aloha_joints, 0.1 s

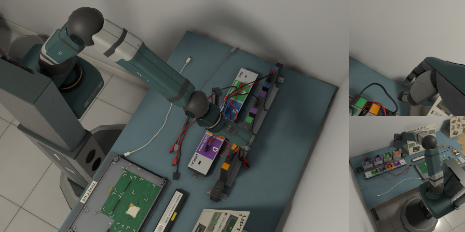R joints 88 32 96 8 11, 109 -654 263, 13 -13 -98, -12 -99 12, 9, tips 15 29 124, 15 63 125, 6 43 74. Torso joints 686. Base. Camera -369 -780 1431, 36 27 -89, 49 -87 -7
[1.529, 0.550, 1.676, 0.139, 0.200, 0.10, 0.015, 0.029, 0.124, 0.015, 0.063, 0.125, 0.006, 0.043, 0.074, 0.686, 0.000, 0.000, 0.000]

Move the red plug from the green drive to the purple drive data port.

[1.534, 0.463, 1.884, -0.078, 0.307, 0.03, 0.016, 0.037, 0.122, 0.016, 0.055, 0.123, 0.006, 0.043, 0.073, 0.686, 0.000, 0.000, 0.000]
